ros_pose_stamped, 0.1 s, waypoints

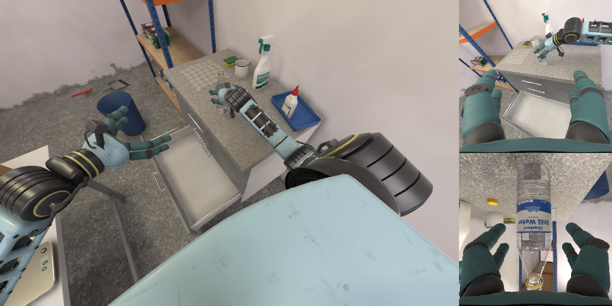R 634 -369 985, 83 -23 -50, 27 96 0, 92, tips 19 -53 131, 19 55 132, -19 54 131, -19 -54 131. L 454 -6 1144, 51 -79 -34, -86 -41 -31, 112, tips 19 66 131, 19 -66 131, -19 -66 131, -19 66 131. Camera 109 -40 1459, 42 -30 -85, -57 -82 0
right_pose: {position: {x: 0.6341, y: -0.3686, z: 0.9846}, orientation: {x: 0.117, y: 0.859, z: -0.068, w: 0.494}}
right_gripper: {position: 0.0917}
right_thumb: {thumb_x: 0.0186, thumb_y: -0.0533, thumb_z: 0.1313}
right_index: {index_x: 0.0186, index_y: 0.0546, index_z: 0.1315}
right_middle: {middle_x: -0.0186, middle_y: 0.0543, middle_z: 0.1315}
right_ring: {ring_x: -0.0186, ring_y: -0.0543, ring_z: 0.1315}
left_pose: {position: {x: 0.4543, y: -0.0060, z: 1.1442}, orientation: {x: 0.641, y: -0.509, z: 0.543, w: 0.188}}
left_gripper: {position: 0.1117}
left_thumb: {thumb_x: 0.0186, thumb_y: 0.0661, thumb_z: 0.1310}
left_index: {index_x: 0.0186, index_y: -0.0662, index_z: 0.1310}
left_middle: {middle_x: -0.0186, middle_y: -0.0662, middle_z: 0.1310}
left_ring: {ring_x: -0.0186, ring_y: 0.0662, ring_z: 0.1310}

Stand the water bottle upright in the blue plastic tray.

right_pose: {position: {x: 0.6483, y: -0.3757, z: 0.9759}, orientation: {x: 0.113, y: 0.859, z: -0.063, w: 0.496}}
right_gripper: {position: 0.0871}
right_thumb: {thumb_x: 0.0186, thumb_y: -0.0506, thumb_z: 0.1313}
right_index: {index_x: 0.0186, index_y: 0.0517, index_z: 0.1315}
right_middle: {middle_x: -0.0186, middle_y: 0.0515, middle_z: 0.1315}
right_ring: {ring_x: -0.0186, ring_y: -0.0515, ring_z: 0.1315}
left_pose: {position: {x: 0.4542, y: -0.0067, z: 1.1445}, orientation: {x: 0.641, y: -0.509, z: 0.543, w: 0.188}}
